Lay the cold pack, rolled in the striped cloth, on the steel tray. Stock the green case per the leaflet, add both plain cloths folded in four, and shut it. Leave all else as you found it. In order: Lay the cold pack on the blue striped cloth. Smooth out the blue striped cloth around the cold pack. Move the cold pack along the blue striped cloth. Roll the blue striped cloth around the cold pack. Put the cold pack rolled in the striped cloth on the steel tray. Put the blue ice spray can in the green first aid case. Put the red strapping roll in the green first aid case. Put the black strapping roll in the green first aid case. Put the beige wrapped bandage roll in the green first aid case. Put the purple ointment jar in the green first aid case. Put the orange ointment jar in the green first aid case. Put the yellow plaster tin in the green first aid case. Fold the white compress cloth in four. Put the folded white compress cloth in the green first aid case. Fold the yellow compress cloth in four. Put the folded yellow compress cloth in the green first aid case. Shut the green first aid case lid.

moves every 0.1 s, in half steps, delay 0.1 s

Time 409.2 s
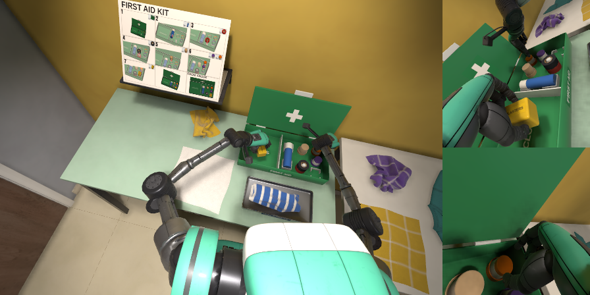C560 R639733389512599508582486556029t514516624i515577625m506544574r490541566l479539559e632690287 L558720374524596510410526466024t514482624i515430625m506455562r490457556l478458551e456685313

hold
R496490495498496501500t500498500i500503500
R494478487499494503500t500492500i500508500
R490462476499488503500t500487500i500513500 Lt502484497
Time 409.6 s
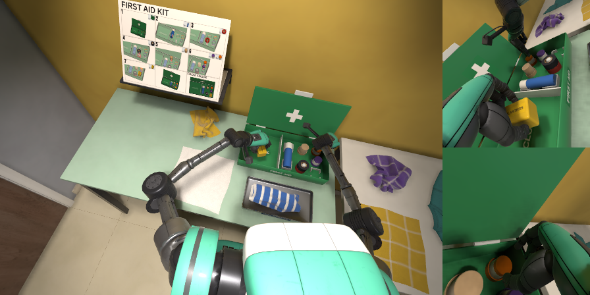C560 R638731388511599507581487557031t514515624i515578625m506544574r490540566l479539560e633690286 L558720374525596510410526466024t514482624i515430625m506455562r490457556l478458551e456685313

R484454465499484503500t500486500i500513500
R480460458499478503500
R477474455498474501500
R474482452498470501500e543500457
